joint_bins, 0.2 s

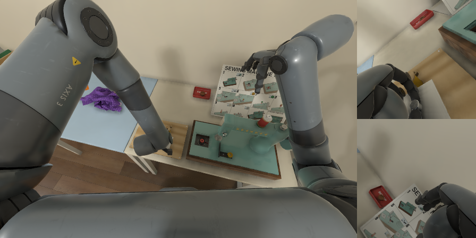R joints 17 39 2 135 35 -106 26, 506 -287 362, 3 -5 -100, 100 6 3, 96, tips 17 -13 122, 29 106 123, 6 107 125, -18 107 121. L joints 109 14 -140 118 -157 51 -25, 396 72 51, -1 -1 -100, -97 22 1, 1, tips 17 -34 107, 25 -59 109, 6 -44 66, -13 -41 58. Torso joints 733. Base. Camera 120 -1 694, 54 -2 -84, -3 -100 0

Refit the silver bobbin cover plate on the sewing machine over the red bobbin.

128 128 127 128 127 128 128 255 128 128 128 128 128 128 128 128 128 128 128 128 142 127 147 126 160 124 108 0 128 128 128 128 128 128 128 128 127 128 128 128 129 128 128 128
